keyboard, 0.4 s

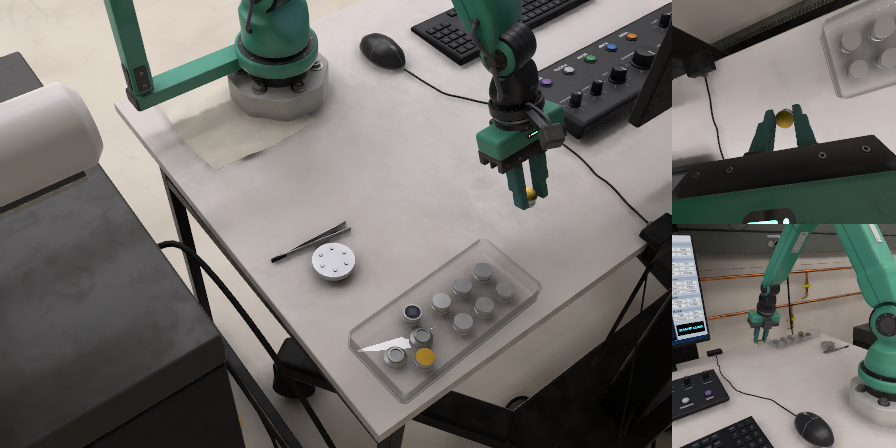R 275 712 653, 29 93 -24, -83 12 -54, 24. Camera 781, 0 77 64, 100 -1 0

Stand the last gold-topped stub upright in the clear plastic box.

> a69 r3 s65 k2 e4 j2 x8
